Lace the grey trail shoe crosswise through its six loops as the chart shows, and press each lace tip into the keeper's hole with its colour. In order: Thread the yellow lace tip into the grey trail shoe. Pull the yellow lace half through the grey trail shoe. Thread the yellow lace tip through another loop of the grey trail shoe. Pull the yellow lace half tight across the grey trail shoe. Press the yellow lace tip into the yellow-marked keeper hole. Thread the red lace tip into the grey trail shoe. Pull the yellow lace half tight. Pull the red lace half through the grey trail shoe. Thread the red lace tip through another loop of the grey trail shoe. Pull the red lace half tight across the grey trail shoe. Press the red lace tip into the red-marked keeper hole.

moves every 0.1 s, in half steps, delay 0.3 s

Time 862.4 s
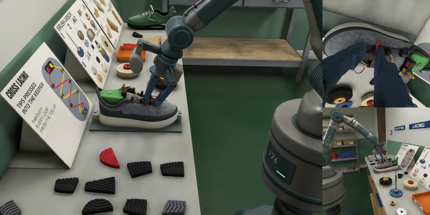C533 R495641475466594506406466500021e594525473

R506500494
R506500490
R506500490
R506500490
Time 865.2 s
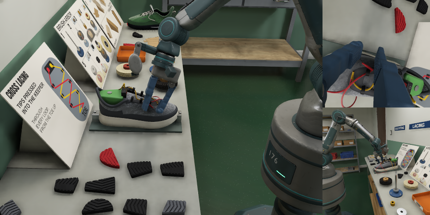C533 R494643463470585457406466500028e588529481

hold
R502494498504502499500
R503488494508504500500
R505480495518506501500
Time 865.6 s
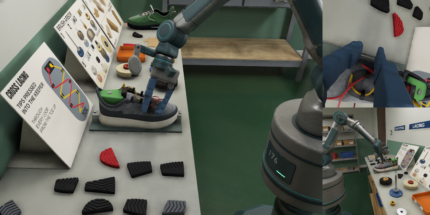C533 R494644463470581450406466500028e585530483

R506476501526508501500
R506476513535512500500
R506480527536514499500
R504484535532512502500
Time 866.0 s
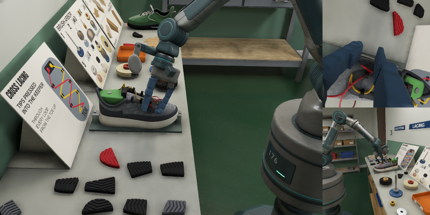C533 R494642462469585456406466500028e588528481

R503490538528510500500
R502494538524508500500
R498498538522508501500
R499502530518506501500
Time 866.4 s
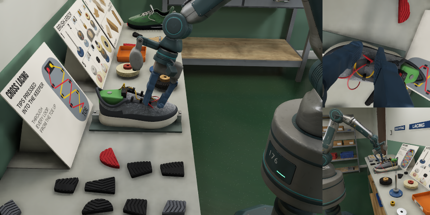C533 R495639467467592478406466500028e595524476

R500504520512504500500
R500502510
hold
hold
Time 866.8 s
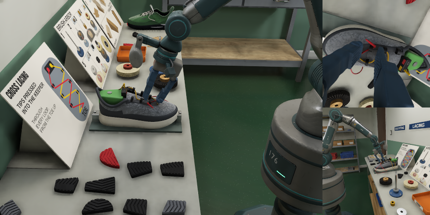C533 R494638475466594497406466500028e595524475

hold
R504504500506502500500
R504508502510504500500
R504510502
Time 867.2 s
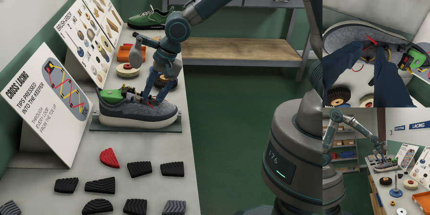C533 R494639477466594500406466500028e595524475

R504506502500500500500
R504504500
R506504498498500500500
R508502494498498500500
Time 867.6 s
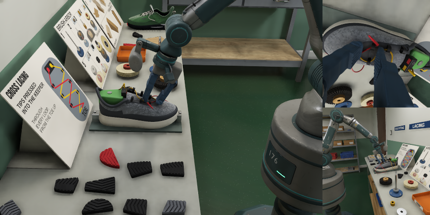C533 R494641477466594504406466500027e594525474

R508502492498498500500
R506502488498500500500
R504502488498500500500
R504502486
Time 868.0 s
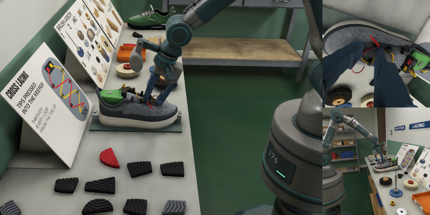C533 R495641477466594502406466499027e594525474

R504502484498500500500
R504502484
R504500484
R504500482496500500500
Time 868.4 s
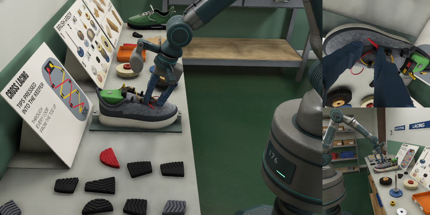C533 R495641475466594502406466499028e594525474

R504500484
R504500488
hold
hold
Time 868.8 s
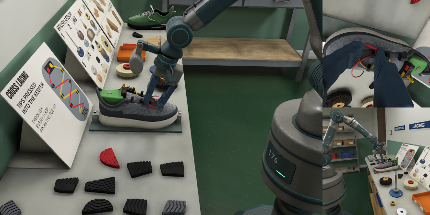C533 R495641473466594501406466500028e594525473

hold
hold
R504500492
R504500488
R504500486
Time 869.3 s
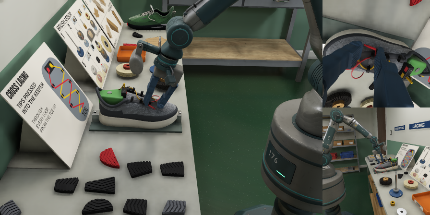C533 R495641472466594500406466500028e594525473

R504500488
R504498490
R504498490
R504498490
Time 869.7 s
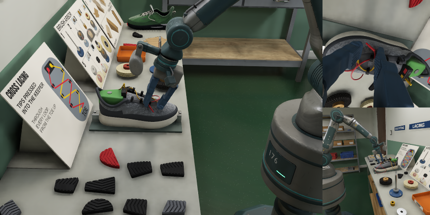C533 R495642471466594500406466500028e594525473

hold
hold
hold
hold
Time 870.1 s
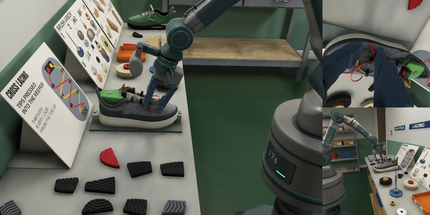C533 R495642469466594500406466500028e594525472

hold
hold
hold
hold
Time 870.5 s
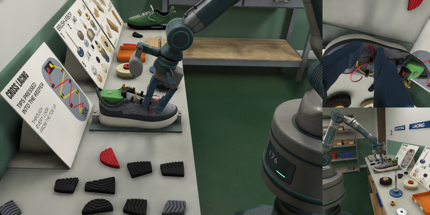C533 R495642469466594500406466500028e594525472

hold
hold
hold
hold
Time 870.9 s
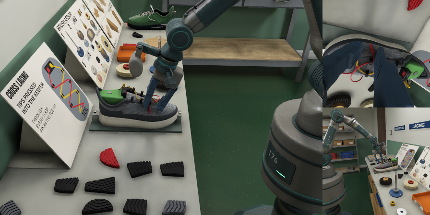C533 R495642469466594500406466500028e594525472

hold
hold
hold
hold
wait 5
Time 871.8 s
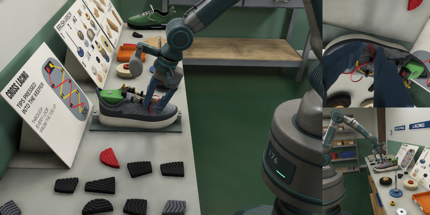C533 R495642469466594500406466500028e594525472

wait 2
R504496494498498500492
R502492488494498500500
R500492478488496500500
R500494472484494500500
R500504470480492500500
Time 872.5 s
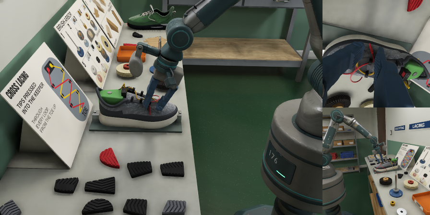C533 R495642468466594499406466500020e594525472

R499512474478492501500
R497516484482494501500
R496516494486494499500
R494516498488496499500
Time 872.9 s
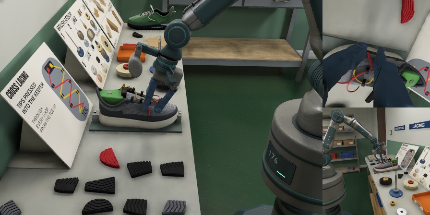C533 R494642462467593485406466500020e593525473

R494514500488496501500
hold
hold
hold
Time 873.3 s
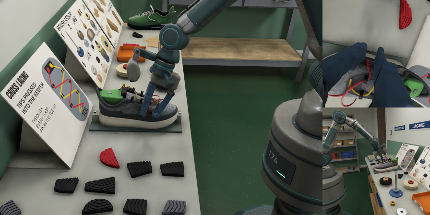C533 R493646461468591475406467500020e589527475

R502498498
hold
hold
hold
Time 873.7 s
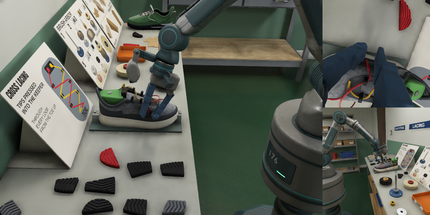C533 R493647461468590472406466500020e588528476

hold
hold
hold
hold
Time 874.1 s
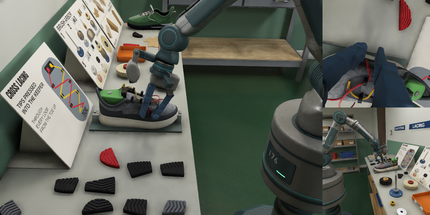C533 R493647461468590472406466500020e588528476

hold
hold
hold
hold
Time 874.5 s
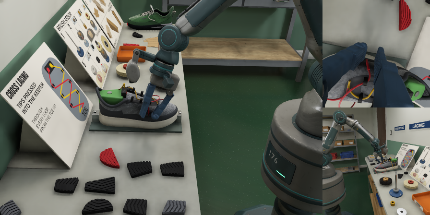C533 R493647461468590472406466500020e588528476

hold
hold
hold
hold
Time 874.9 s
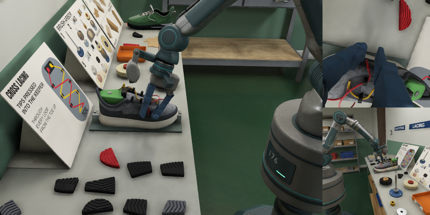C533 R493647461468590472406466500020e588528476

hold
hold
hold
hold
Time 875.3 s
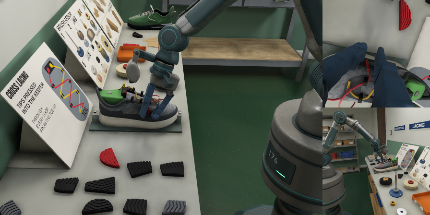C533 R493647461468590472406466500020e588528476

hold
R504504496503500486496
R508512497509500473500
R508516499511500469500
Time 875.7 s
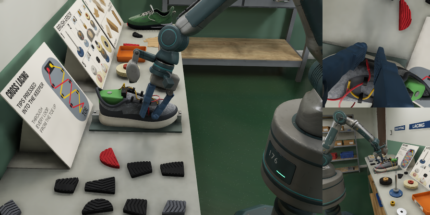C533 R493647461468590472406466500020e588528476

R510514501510498471500
R512510505510498471500
R512510507507500472500
R508506502505500484500
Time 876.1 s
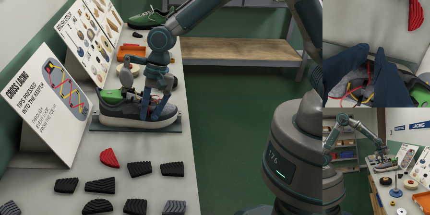C533 R494649461485596478401484498016e582531475

hold
R504496498
hold
hold
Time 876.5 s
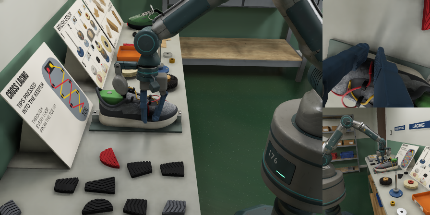C533 R495652462500598482400500497016e576537474

hold
hold
hold
hold
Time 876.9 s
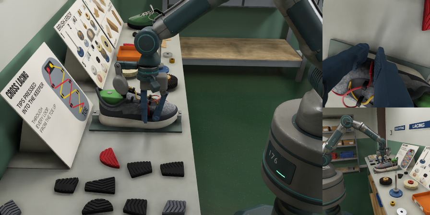C533 R495652462500598482400499497016e576537474

hold
hold
hold
hold
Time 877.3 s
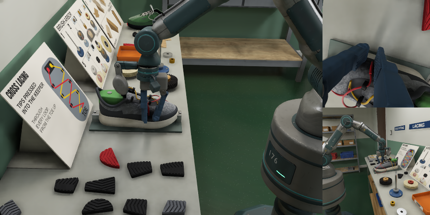C533 R495652462500598482400499497016e576537474

hold
hold
hold
hold
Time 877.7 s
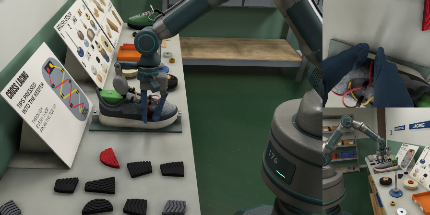C533 R495652462500598482400499497016e576537474

hold
hold
hold
hold
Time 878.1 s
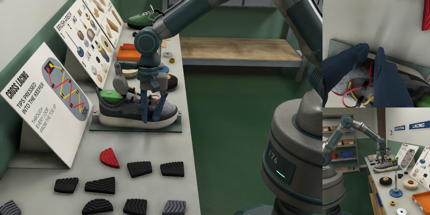C533 R495652462500598482400499497016e576537474

hold
hold
hold
R504496500
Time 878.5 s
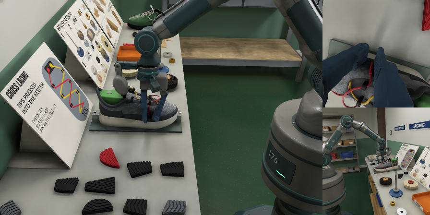C533 R495652462500598482400499497016e576537474

R504496502
R506498504
R506498504
hold
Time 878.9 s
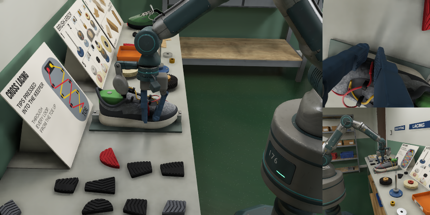C533 R495651462500598482400499497016e576536474

hold
hold
hold
hold
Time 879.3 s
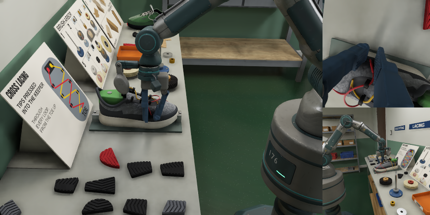C533 R496651463500598482400499497016e576536474

hold
R502498498500500500484
hold
hold
hold
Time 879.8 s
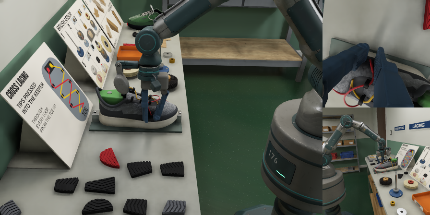C533 R496651463500598482400499497016e576536474

hold
hold
R502496496
R502494490
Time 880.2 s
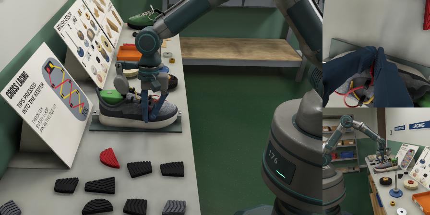C533 R496652462500598482400500497002e576536474

R502492484500502500500
R503492482
R500488482498504500500
R498484480496506500500
R498480478496508500500
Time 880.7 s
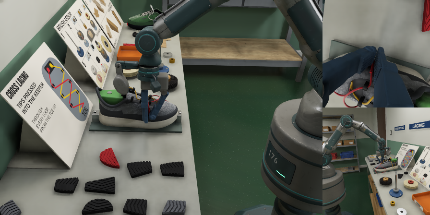C533 R496651461500598482400500497002e576536473

R498480478496508500500
R498478476494506500500
R495478476494506500500
R495478476496506500500
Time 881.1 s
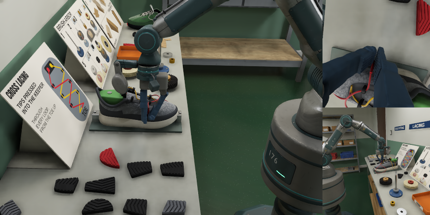C533 R495648457500598480400500501002e577535472

R497478476496506500500
R499486484
R502494494498502502500
hold
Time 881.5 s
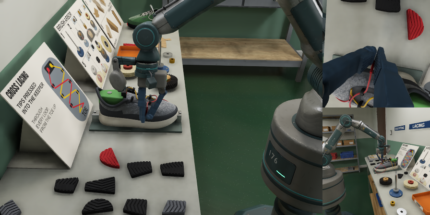C533 R494644452499597477400500506002e578535471

hold
R502474476494502501500
R500452450488504501500
R498442438484504501500
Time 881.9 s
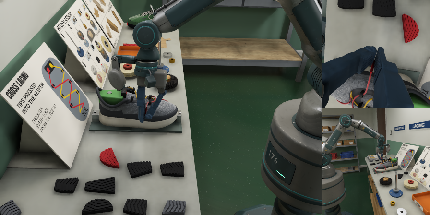C533 R493643450498597476400500508002e579534471

R500444438482502502500
R498442440482502502500
R499442440482502502500
R499442438482504502500
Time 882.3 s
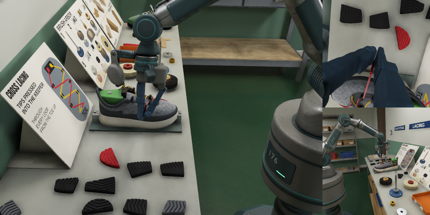C533 R493635441496595469401500510002e581533469

R499446442484504502500
R502466466490502501500
R502488488
hold
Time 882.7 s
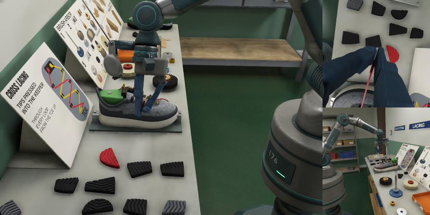C533 R492623429494590457401500513002e584531467

hold
hold
hold
hold
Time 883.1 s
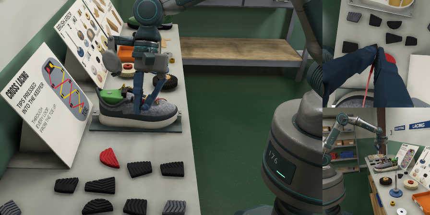C533 R492619424494588453401500514002e585530467

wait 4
R510470503510498499500
R521444503520494499500
R527432502524492499500
R525434503524494497500
R523434506524494498500
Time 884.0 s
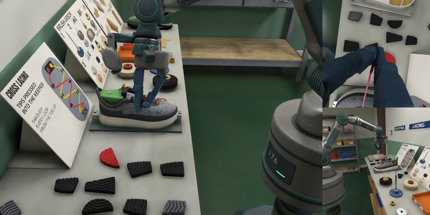C533 R493616424495590457401500512002e586530466

R525434506524492498500
R524434504524492496500
R522440503522494497500
R514462503514498497500
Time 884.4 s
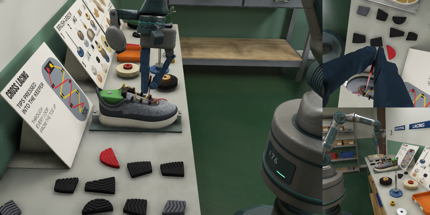C533 R498602426497596474400499507002e591527464

hold
R502498502
hold
hold
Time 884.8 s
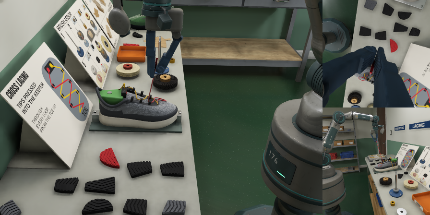C533 R501592426499599486400500504002e593526461

R524482497500490500500
R544468496500480500500
R554460495502476502500
R552462494502476500500
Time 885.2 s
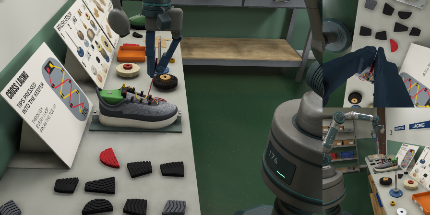C533 R501592426500599486400500504002e593526461

R551464492500476498500
R551464494500476498500
R552462494500478500500
R548464494500480500500
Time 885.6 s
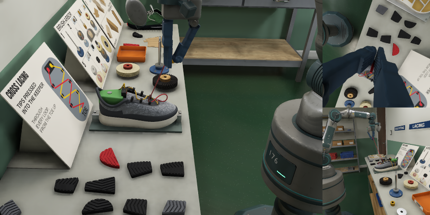C533 R512584425502599487401500485002e601522462

R532478498500486498500
hold
hold
R502498501
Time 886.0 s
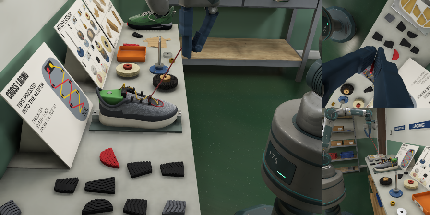C533 R522577424504599487405499470002e609519463

hold
R506496502
hold
hold
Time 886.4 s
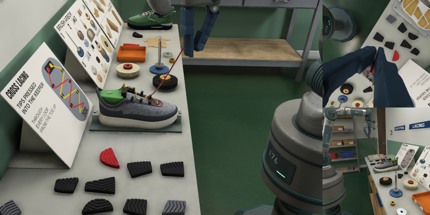C533 R522577424505599487405500469002e609519463

hold
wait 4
R519492506499492502500
R534490511501484503500
R544486513502480501500
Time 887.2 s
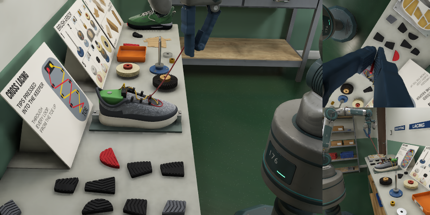C533 R523577424505599487405500469002e609519463

R542488512503480499500
R538490512503480499500
R539488512502480501500
R541488513504480502500
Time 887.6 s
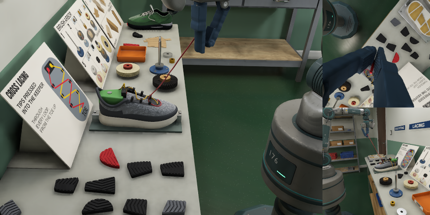C533 R528575426505599488409499460002e615517465

R539488513503482502500
R525492509
hold
hold
